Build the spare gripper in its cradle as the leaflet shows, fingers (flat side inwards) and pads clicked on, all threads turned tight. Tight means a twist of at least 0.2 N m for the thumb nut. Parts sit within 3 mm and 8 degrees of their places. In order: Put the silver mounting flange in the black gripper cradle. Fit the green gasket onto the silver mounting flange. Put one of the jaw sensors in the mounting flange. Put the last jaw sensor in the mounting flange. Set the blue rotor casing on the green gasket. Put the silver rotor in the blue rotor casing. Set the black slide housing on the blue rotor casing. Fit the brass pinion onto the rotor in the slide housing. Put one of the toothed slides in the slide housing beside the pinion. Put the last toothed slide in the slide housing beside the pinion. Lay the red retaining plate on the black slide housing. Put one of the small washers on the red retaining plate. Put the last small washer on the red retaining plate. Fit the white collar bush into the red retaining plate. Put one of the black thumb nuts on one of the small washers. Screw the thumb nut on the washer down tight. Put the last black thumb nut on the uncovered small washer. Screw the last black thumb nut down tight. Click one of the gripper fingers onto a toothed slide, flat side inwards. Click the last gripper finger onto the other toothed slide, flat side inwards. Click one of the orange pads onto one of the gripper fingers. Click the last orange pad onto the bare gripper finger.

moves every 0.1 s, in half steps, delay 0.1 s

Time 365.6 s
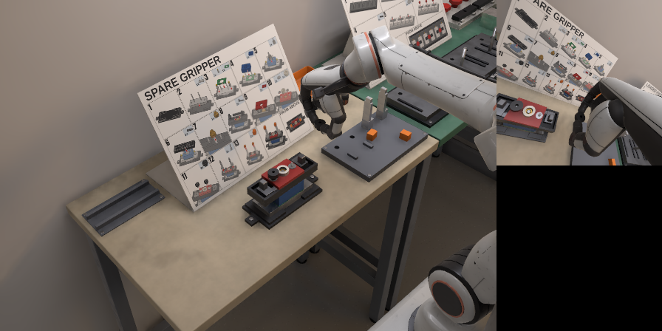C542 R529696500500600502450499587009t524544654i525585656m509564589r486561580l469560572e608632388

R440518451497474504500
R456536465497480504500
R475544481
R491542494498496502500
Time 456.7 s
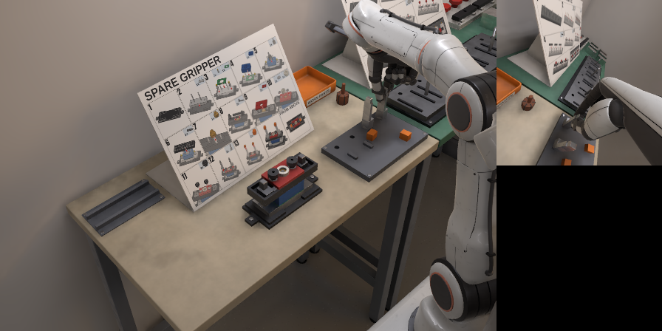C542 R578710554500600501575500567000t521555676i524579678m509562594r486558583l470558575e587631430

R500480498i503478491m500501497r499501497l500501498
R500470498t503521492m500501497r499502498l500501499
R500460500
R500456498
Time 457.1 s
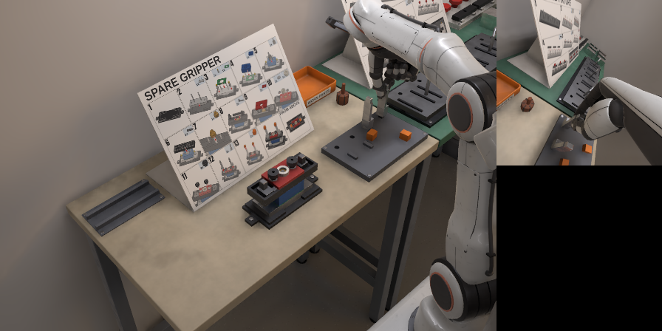C542 R578706554500600501575500567000t521555676i523579678m509563590r486559580l469559573e587631429

R500458498
R502462498
R502472500
hold
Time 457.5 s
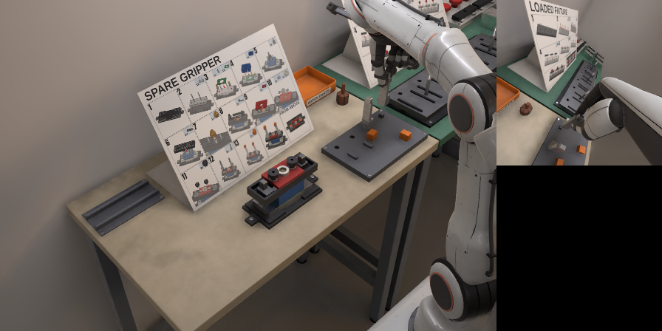C542 R578697554500600501575500567000t521555676i523579678m509563589r486560580l469559572e587631429

R500498498
hold
hold
R500484498
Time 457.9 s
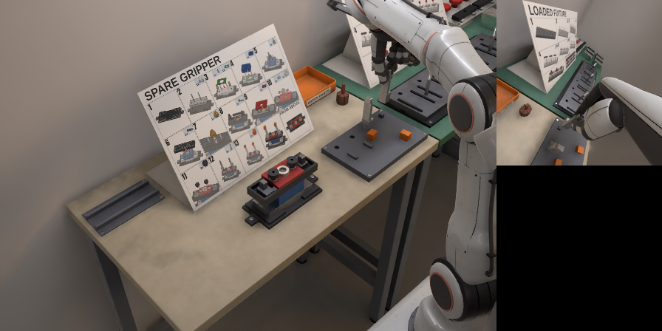C542 R578696554500600501575500567000t521555676i523579678m509563589r486560580l469559572e587631429

R500468498
R499448496
R494438491
R473436470
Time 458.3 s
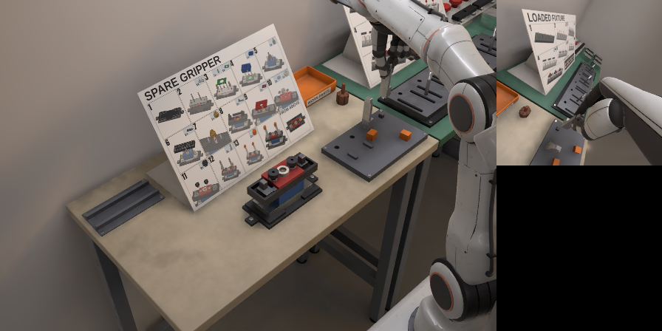C542 R578690553499600501575500567000t521555676i523579678m509563589r486560580l469559572e587631429

R453446448500502500500
R436464430
R430484423500502500500
R426492420
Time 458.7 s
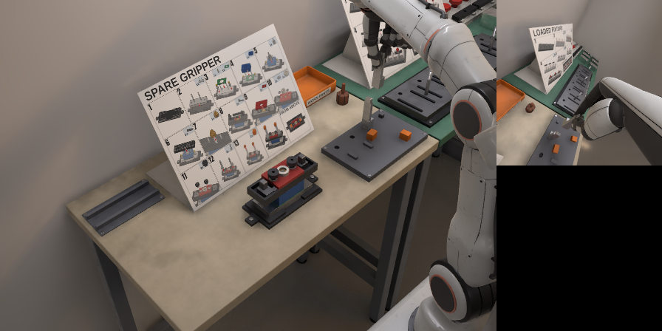C542 R569678544499600502575499566000t521555676i523579678m509563589r486560580l469559572e587630423

R426494420498502500500
R426494420498502500500
R428494420
R428494420
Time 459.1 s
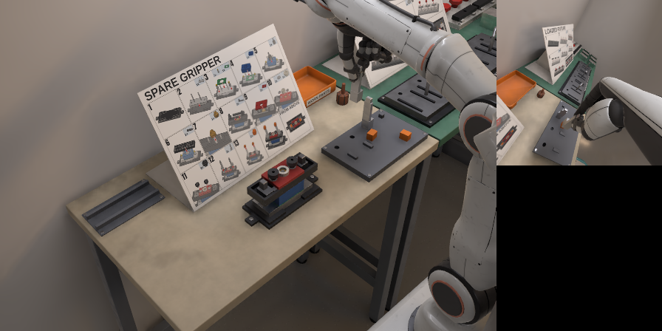C542 R553677527500600504576497565000t521555676i523579678m509563589r486560580l469559572e589629416

R428496422498502500500
R426494420
R426494420
R429496425496502501500
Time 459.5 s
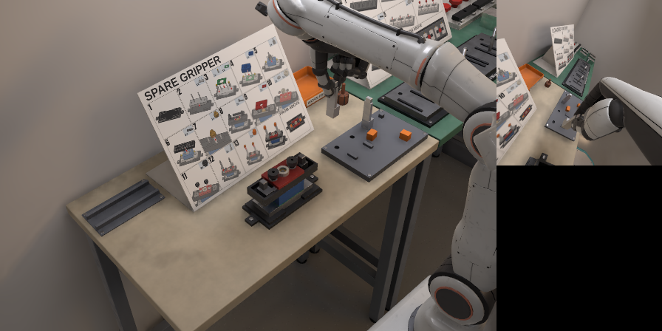C542 R539676512501600504577496564000t521555676i523579678m509563589r486560580l469559572e589629413

R432502429t504521492m500501500r500502499
R446518442
R461534458498500502500
R478542475
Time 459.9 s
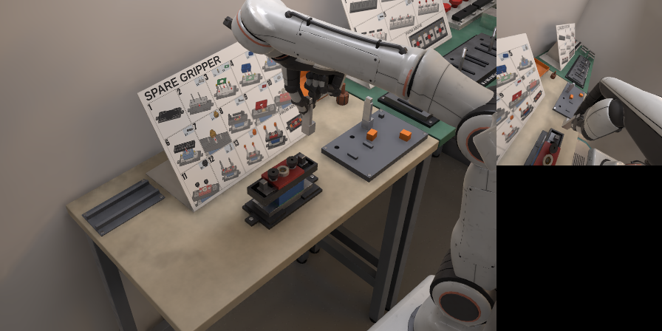C542 R522676495501600504578497563000t521555676i523579678m509564589r486561579l469559572e585629414

R492542490
R498534498
R500522498
hold
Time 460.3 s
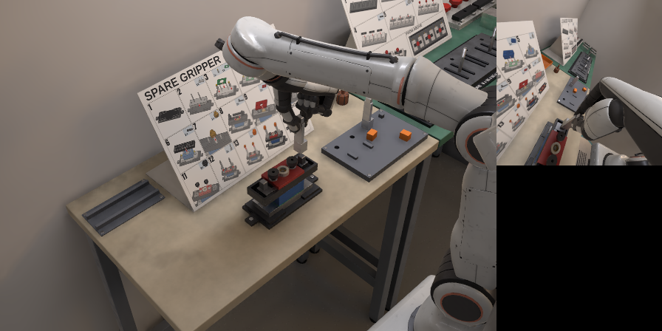C542 R519684492501600504578497563000t521555676i523579678m509564589r486561579l469559572e585629414

hold
R502498500500500500500
hold
R502500500
R504502501
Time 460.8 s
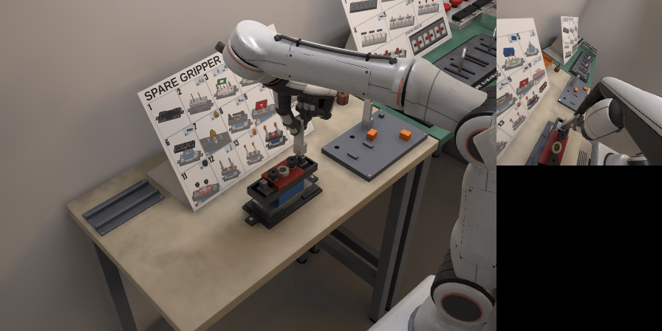C542 R519686491501600503578497563000t521555676i523579678m509564589r486561579l469559572e585629414

R506504499
R506506499500498498500
R504506499
R504504501
